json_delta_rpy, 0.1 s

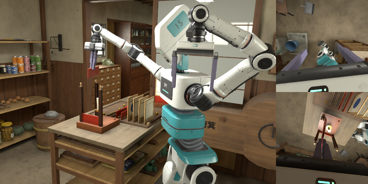R 530 -402 399, 12 15 -98, -86 51 -3, 5. L 179 400 431, 0 0 -100, 87 -50 0, 128. Base. Camera 566 1230 604, -21 -95 -22, -98 20 3

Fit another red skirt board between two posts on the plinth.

{"right": {"position": {"x": 10.0, "y": 0.0, "z": -8.4}, "rotation": {"roll": 0.6, "pitch": 0.3, "yaw": -2.8}, "grip": 0.00}}
